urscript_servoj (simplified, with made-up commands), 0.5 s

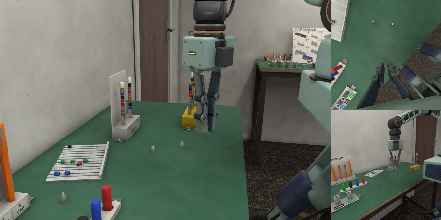R joints 53 60 87 139 108 -66 -60, 328 90 123, 0 1 -100, -62 -79 -1, 11. Torso joints 344. Base. Camera 298 717 340, 18 -94 -29, -98 -18 0
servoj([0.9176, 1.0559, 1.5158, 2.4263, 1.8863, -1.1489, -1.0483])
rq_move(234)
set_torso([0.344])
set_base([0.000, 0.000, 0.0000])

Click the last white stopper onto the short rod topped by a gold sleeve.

servoj([1.3466, 1.0970, 1.6394, 2.3168, 1.9682, -1.3040, -1.5426])
rq_move(255)
set_torso([0.346])
set_base([0.000, 0.000, -0.0001])
